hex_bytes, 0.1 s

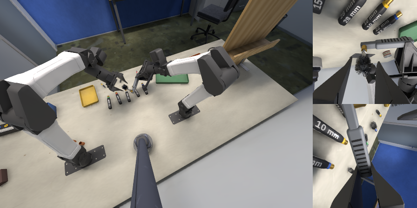R -118 526 465, -77 54 35, -58 -81 -4, 21. L -187 497 378, 71 70 -7, 47 -40 79, 47. Camera 626, 0 88 47, 100 0 0

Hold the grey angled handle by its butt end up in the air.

800800800800800800C8D800800800800800800379
